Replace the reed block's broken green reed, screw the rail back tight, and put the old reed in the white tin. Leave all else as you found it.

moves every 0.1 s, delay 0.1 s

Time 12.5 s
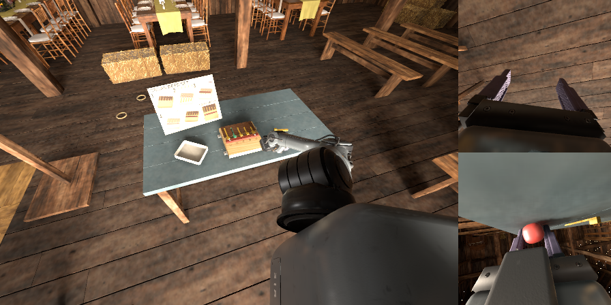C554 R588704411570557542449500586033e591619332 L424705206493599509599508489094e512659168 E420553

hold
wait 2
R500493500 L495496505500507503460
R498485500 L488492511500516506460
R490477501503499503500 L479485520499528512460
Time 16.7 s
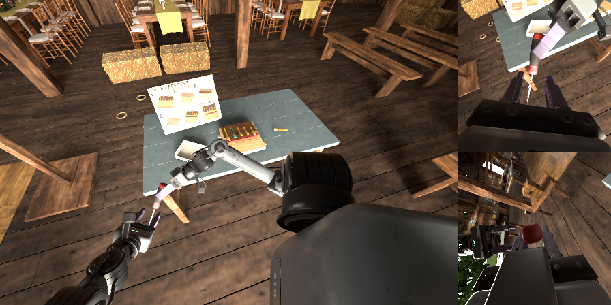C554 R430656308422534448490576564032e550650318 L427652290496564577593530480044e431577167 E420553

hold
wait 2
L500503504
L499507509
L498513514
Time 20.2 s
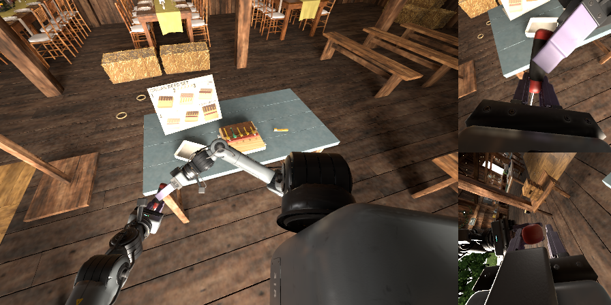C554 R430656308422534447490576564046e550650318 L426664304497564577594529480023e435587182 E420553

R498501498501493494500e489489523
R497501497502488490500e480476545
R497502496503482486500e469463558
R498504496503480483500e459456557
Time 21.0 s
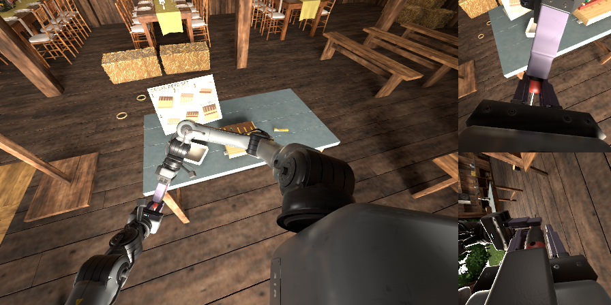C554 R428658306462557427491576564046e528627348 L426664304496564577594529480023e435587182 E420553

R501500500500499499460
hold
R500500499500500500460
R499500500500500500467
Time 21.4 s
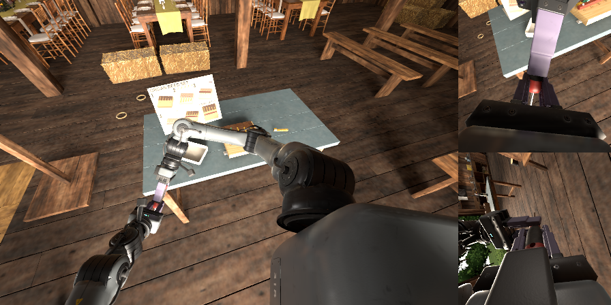C554 R429658306465558427491576564033e525624350 L426664304497564577594529480023e435587182 E420553

hold
R500500500
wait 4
L500500500500500500521
hold
hold
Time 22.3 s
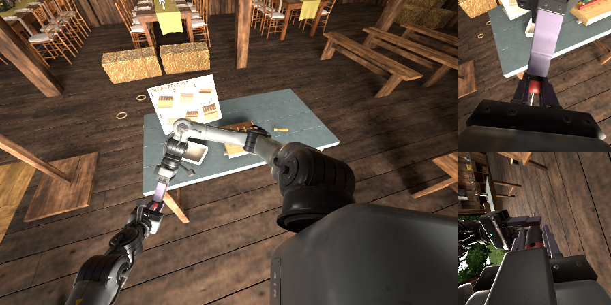C554 R428658306465558427491576564033e525624350 L426664304496564577594529480023e435587182 E420553

hold
L500500500
hold
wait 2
L500496495
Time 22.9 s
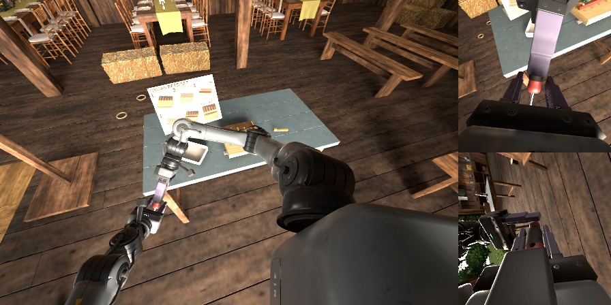C554 R428658306465558427491576565033e525624350 L426664304497564577594529480044e435587182 E420553

L500491489
L500484480
R500500501 L501479471500499500486
R501498505501501499500e503491507 L501479462500498499500
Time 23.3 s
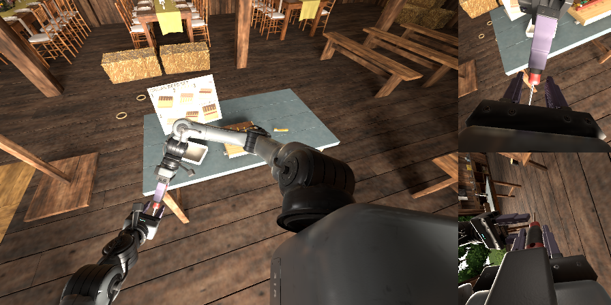C554 R428658306465558427491576565033e525624350 L426659297496564577594529480044e433584177 E420553

R502494512502503497500e507481514 L500484455499496498500
R504488527504507495500e512469521 L499492447499494498500
R507483540506511492500e517457526 L499499440499492498500
R510478550507514490500e518447527 L499504436498490497500
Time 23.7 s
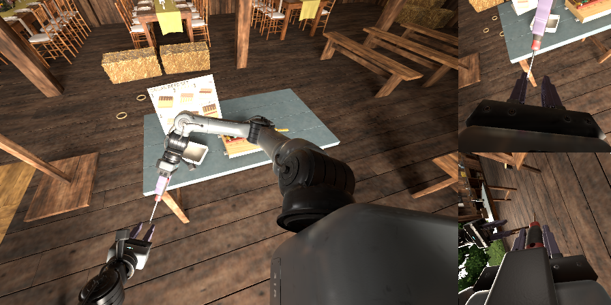C554 R430655314463564432501573568033e528616356 L426653276492564576595527488030e432578157 E420553

R512475558508517490500 L498505434498489497500
R514476561508518489500e518456515 L498505433499489497500e520496441
R518480560508518488500e517456511 L498506433499489497500e524497441
R521482560507518489500 L497506434499489497500e529499441
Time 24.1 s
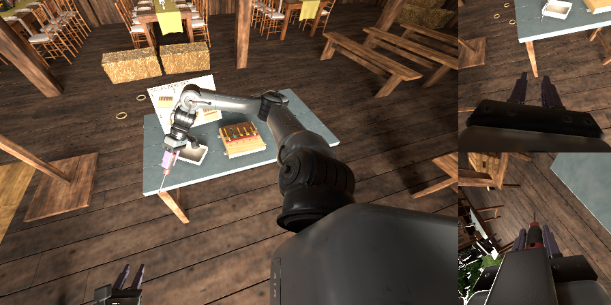C554 R436644340459577451530562572033e536595365 L426655246482566572597523503030e437576131 E420553

R526486560507519488500 L498506433499489497500e536500443
R531491559507519487500 L498506433500489497500e542500444
R533494558506519487500 L497505433500489498500
R538498556506519487500 L498505434500489498500e556507451
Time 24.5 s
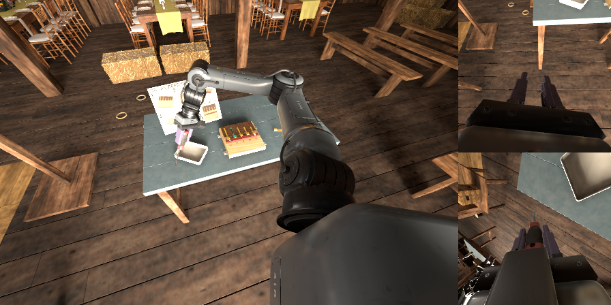C554 R448639366464589471561546565033e544578368 L424657216473568568596519520030e453576105 E420553

R541502554506519487500 L498505434500489498500
R544506551505519487500 L498506433500489498500
R546509548504519488500 L497505433501489498500
R549512545503519488500 L497504433501489498500
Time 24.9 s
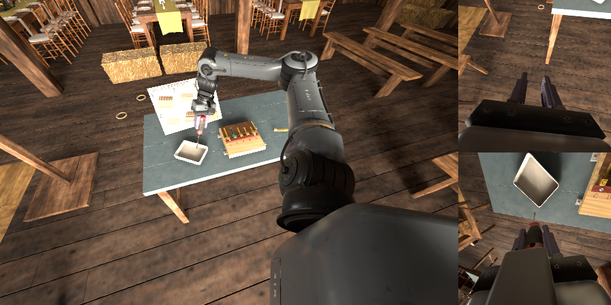C554 R466640389476596487584528546033e549564367 L424659187463568563592516536030e479578085 E420553

R552515542503519487500 L498505433501489498500
R553517540503518487500 L498505434501488498500
R551517538503517488500 L497505433502488499500
R541519530503514490500 L498505433502489499500e545502498
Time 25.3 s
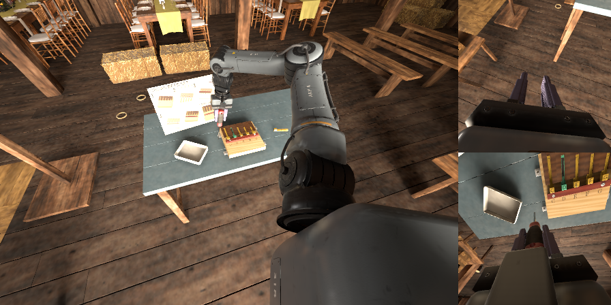C554 R489646408491600496597509521033e550559366 L423661157454568557584513552030e505578078 E420553

R529520521503510493500 L497504433502489499500
R514517510502505497500 L497504434502489499500
R504512502 L498505433502489499500e525498502
R500506500 L498504433502489500500e520501502
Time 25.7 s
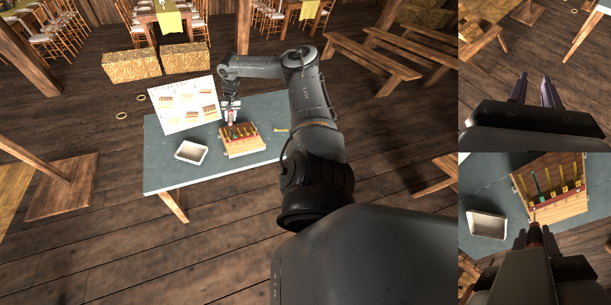C554 R500654416499600500600501508033e550561366 L422664127446567551575509566030e522578077 E420553

R499502500 L498504433502489500500e513502501
L498504433503489500500e508502501
L497504433503489500500e502503500
L498504433503489500500e498502500
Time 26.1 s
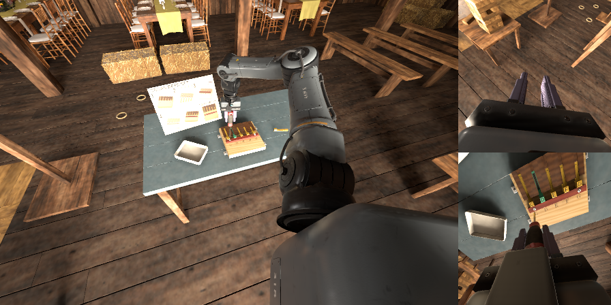C554 R500655416499600500600501508033e550562366 L421665097438565545562506578030e529578078 E420553

L498504434503489500500e494505499
L498504436503489500500e491507499
L498504440503490500500e488507500
L499503456502493500500
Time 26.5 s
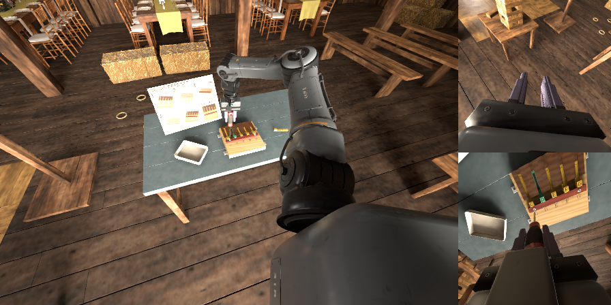C554 R500655416499600500600501508033e549562366 L421667068432563537549501587030e526580078 E420553

L499501473501495501500
L499501488
L500501497500499500500
hold
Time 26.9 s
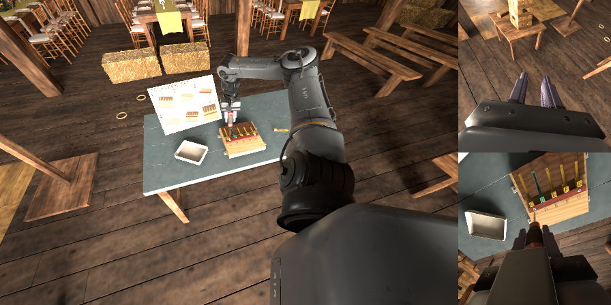C554 R500655416499600500600501508033e549562366 L420667058429562534544500590030e523582077 E420553

L500500500
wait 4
R500508503500496499500
R499515505500492499500
R499513502500494499500
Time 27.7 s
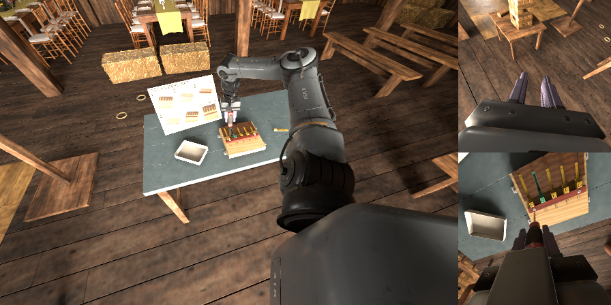C554 R500656416500600500599500511033e549564367 L420667058429562534543500590030e523582077 E420553

R500507501501499499500
R500507501500500500500
R500508500500497500500
R500506499500485500500
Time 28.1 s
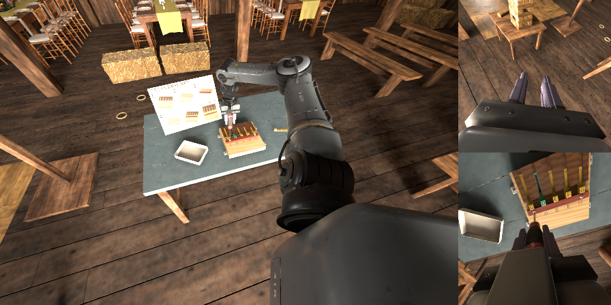C554 R499661417501600500599499516033e547568367 L420667058429562534543500590030e523582077 E420553

R500502500500476500500
R500503500500483500500
hold
hold
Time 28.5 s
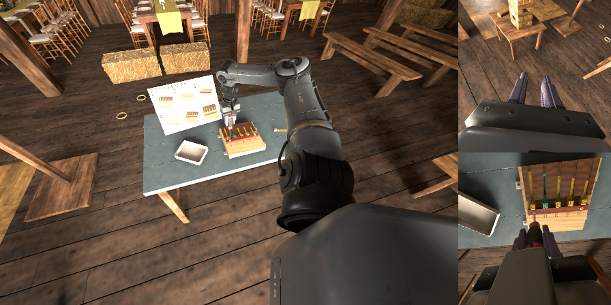C554 R499662417500600500592500539033e547568367 L420668058429562534543500590030e523582077 E420553

R499503499500475500500
R498504498500451500500e498495500
R499504498500443500500e496491500
R499504497500442500500e497488499
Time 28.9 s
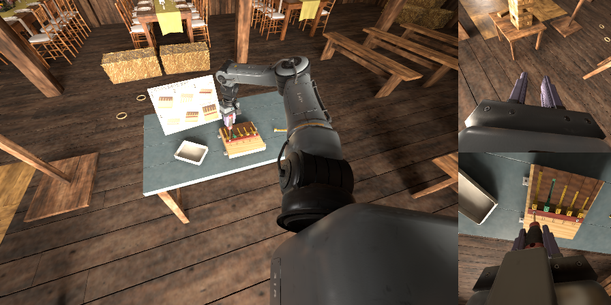C554 R499662417500600500572500570033e547568367 L420668058429562534543500590030e523582077 E420553

R499504497501443500500
R499504497501442500500
R500504497500442500500
R501504497500443500500
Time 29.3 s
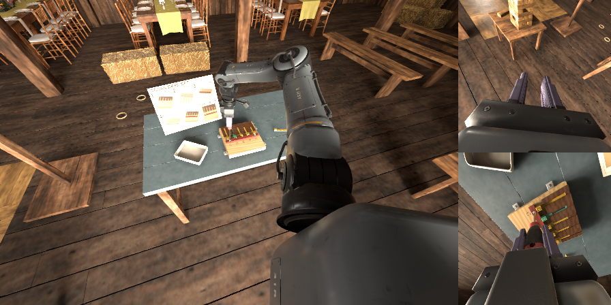C554 R498662416500600500492500600033e545561367 L420667058429562534543500590030e523582077 E420553

R501504496501443500500
R502504496501442500500e490480496
R502504497500442500500e487481496
R503504498500442500500e486484496
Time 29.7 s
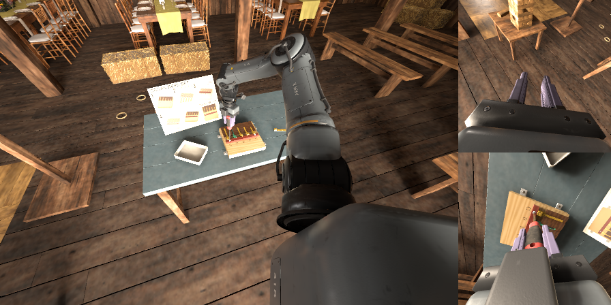C554 R498662415500600500419500558033e541553365 L420667058429562534543500590030e523582077 E420553

R503504498500442500500
R503504498501443499500
R503504498501443499500
R504504499500442499500
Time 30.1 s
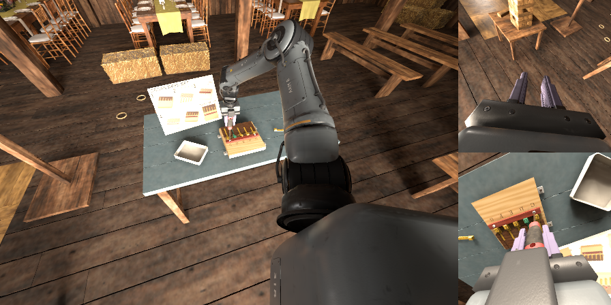C553 R499662415500600500403500475033e535546363 L420667058429562534543500590030e523582077 E420553

R504504500500442500500
R504504500501442499500
R503504500501443499500
R503504501501443499500
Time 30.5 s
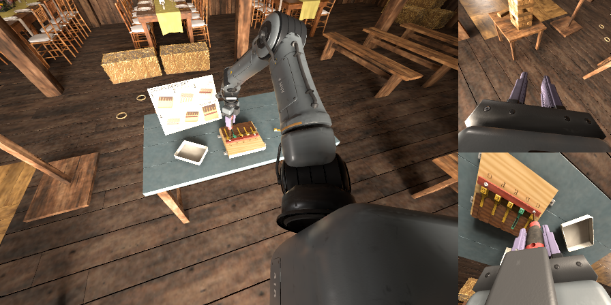C553 R500662415499600500458499409033e528541361 L420667058429562534543500590030e523582077 E420553

R503504502501442499500
R502504502501442499500
R501504502501443499500
R500504501501443499500
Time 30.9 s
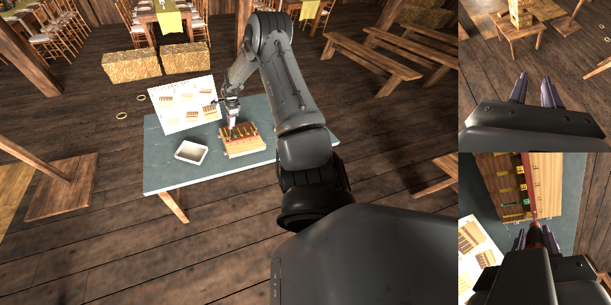C554 R500662416500600499542499409033e519540358 L420667058429562534543500590030e523582077 E420553

R500504501501442500500
R500504501501442500500
R499503500501443499500
R498502500501447499500
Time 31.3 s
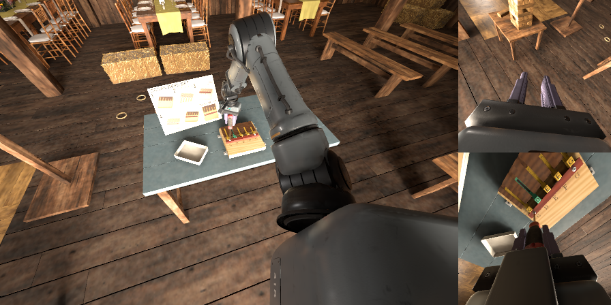C554 R500661417500600499597500475033e510541356 L420667058429562534543500590030e523582077 E420553

R499493500501467499500e483501493
R500484500500492499500e493492493
R501482500500522499500
R502487500500546500500
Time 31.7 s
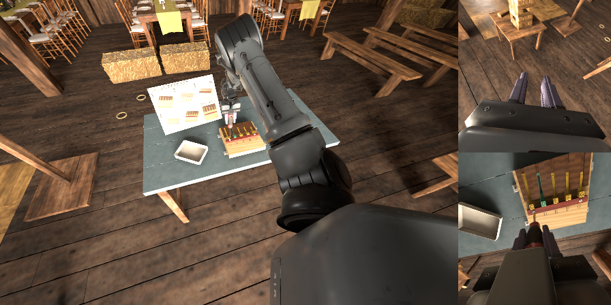C554 R499658417501600500597499523033e504541354 L420667058429562534543500590030e523582078 E420553

R502494499500555500500
R502498499500556500500
R502500498500557500500
R501500498501557500500
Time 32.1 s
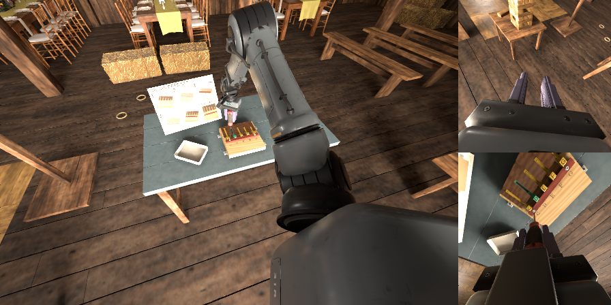C554 R500655417501600500585499448033e512536354 L420667058429562534543500590030e523582077 E420553

R500500497501557500500
R500500497500557500500
R500500498500556500500
R499500499500556500500
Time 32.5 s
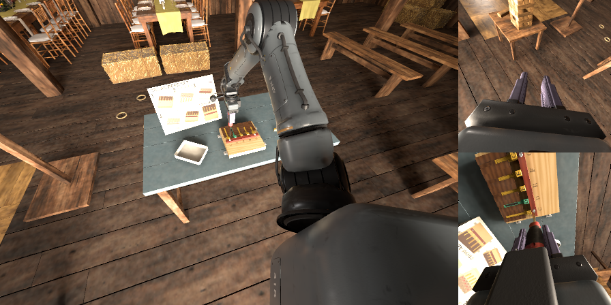C554 R501655416500600500514500401033e521535357 L420667058429562534543500590030e523582077 E420553

R499500498500557500500
R499499498500557500500
R498499499500557500500
R497500500500557499500
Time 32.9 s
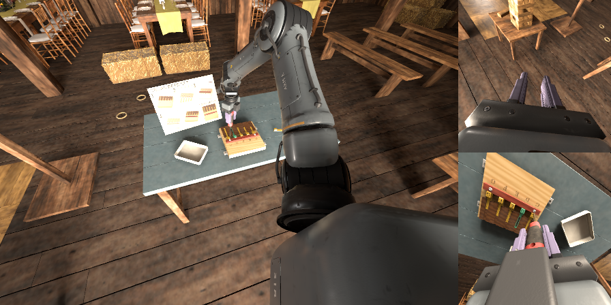C554 R500655415500600500433500425033e531537359 L420667058429562534543500590030e523582077 E420553

R497501499500557499500e512512506
R497500500501557500500
R498500501501556500500
R498500501500556500500
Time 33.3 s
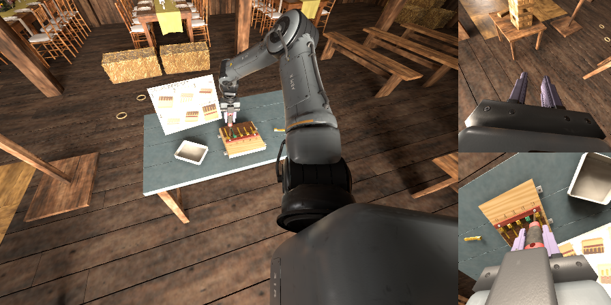C554 R499655415500600500400500504033e538543362 L420667058429562534543500590030e523582077 E420553

R498500501500557500500
R498500502500557500500
R499500502500557500500e507516504
R499500502500557500500
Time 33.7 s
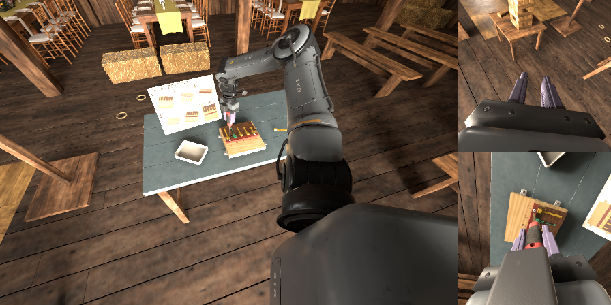C554 R498655415500600500438500579033e543551365 L420667058429562534543500590030e523582077 E420553

R500499503500557500500
R501500502500557500500
R501500502500557500500
R501500502500557500500e502511502
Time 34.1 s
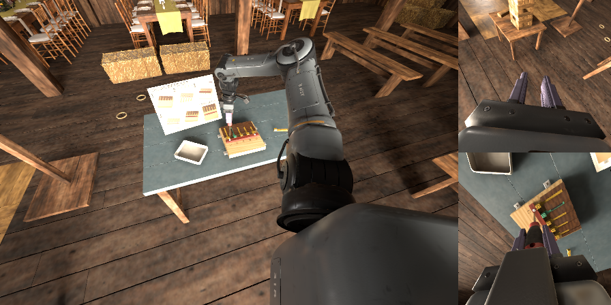C554 R498655416500600500521500598033e546558366 L420667058429562534543500590030e523582077 E420553

R501500502500557500500e500505501
R502500501500555500500
R502500500500546500500e500499500
R501500500500534500500
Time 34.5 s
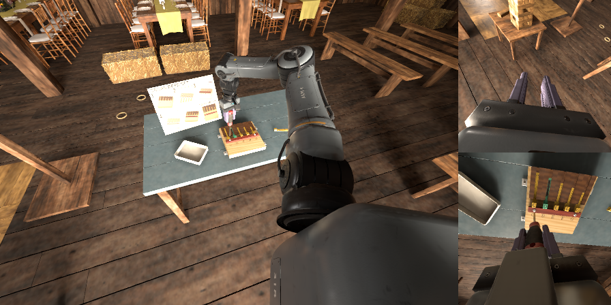C554 R499655417500600500588500547033e547562367 L420667058429562534543500590030e523582077 E420553

R501499501500518500500
R500500500500506500500
hold
hold
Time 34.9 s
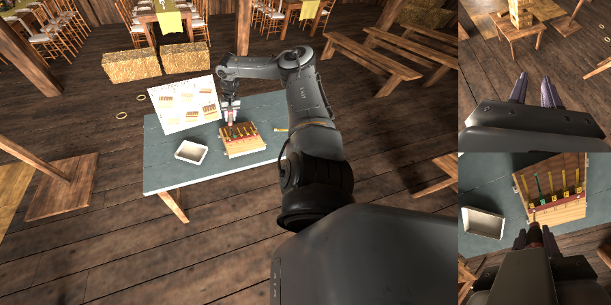C554 R499655417501600500599499517033e547562367 L420667058429562534543500590030e523582077 E420553

hold
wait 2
R501510501500499500500
R501519501500498501500
R500519500500498501500
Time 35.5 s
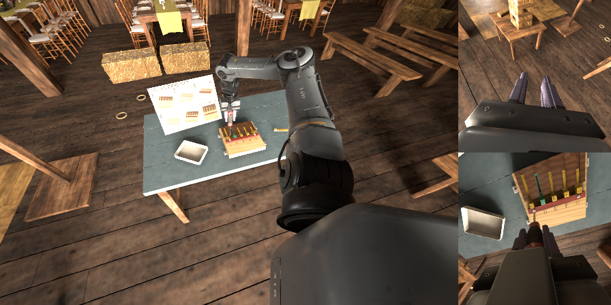C554 R500657417501600500598499517033e547563367 L420667058429562534543500590030e523582077 E420553

R499512500500494500500
R498505500500475500500
R498504500500455500500e495495500
R498504499501446500500
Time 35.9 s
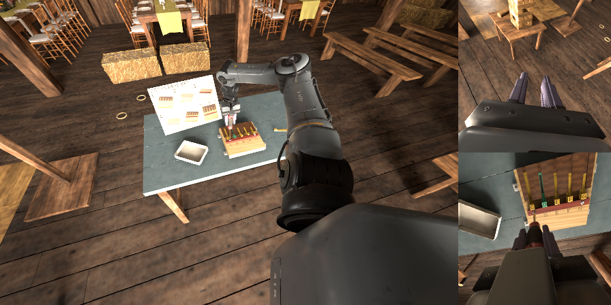C553 R499662417500600499594500535033e547566367 L420667058429562534543500590030e523582077 E420553

R498504499501445500500
R498504498501444500500
R498504497501444500500
R499504497501444501500e491481497
